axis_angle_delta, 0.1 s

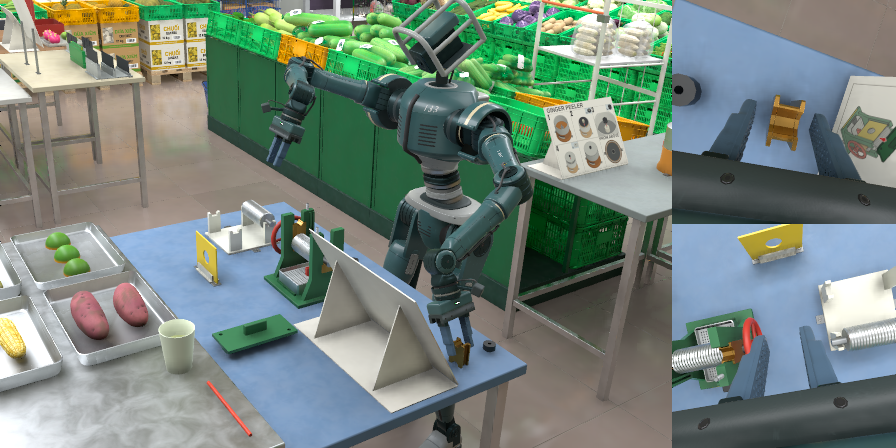R 562 -111 1167, 43 -3 -90, -5 -100 0, 31. L 487 608 897, -2 43 -90, 100 6 0, 52. Base. Camera 1632 1635 1861, -55 -74 -40, -81 59 3

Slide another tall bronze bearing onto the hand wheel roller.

right position: 0.0 0.0 0.0
left position: 0.0 0.0 0.1; gripper: 1.2
base: 0.0 0.0 0.0
